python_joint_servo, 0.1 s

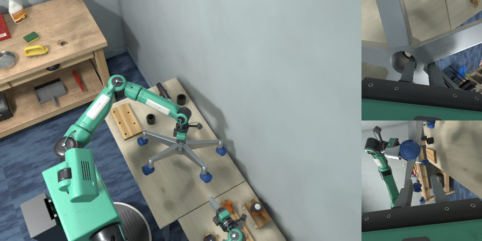R joints 28 47 -18 96 -57 78 23, 568 -248 279, 1 97 -26, -1 -26 -97, 36. L joints 95 34 -101 90 -61 74 12, 594 93 249, -24 -35 -90, -56 -71 43, 25. Torso joints 711. Base. Camera 182 -493 1781, 28 41 -87, 86 -51 4
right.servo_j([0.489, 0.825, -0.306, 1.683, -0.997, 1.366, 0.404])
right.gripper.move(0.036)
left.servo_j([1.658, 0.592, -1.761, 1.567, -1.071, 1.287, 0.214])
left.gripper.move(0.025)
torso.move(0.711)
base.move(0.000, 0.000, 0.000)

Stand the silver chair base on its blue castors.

right.servo_j([0.487, 0.826, -0.304, 1.685, -0.996, 1.365, 0.402])
left.servo_j([1.675, 0.556, -1.814, 1.588, -1.195, 1.283, 0.206])
left.gripper.move(0.009)
